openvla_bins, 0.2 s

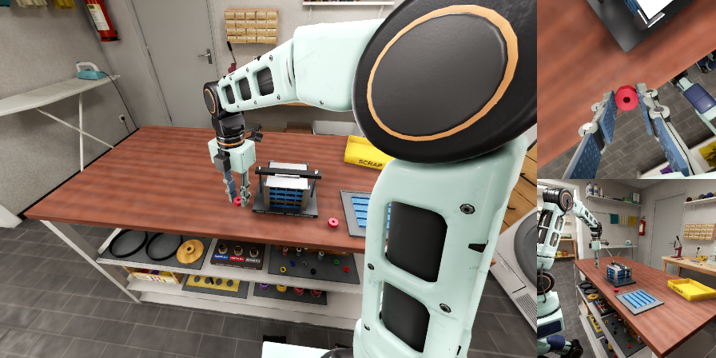R -87 53 574, 0 77 64, 87 31 -37, 29. Base. Head 6 40. Camera 520, 0 -77 -64

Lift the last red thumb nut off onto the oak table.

127 154 150 128 148 143 37 128 128 128 128 128
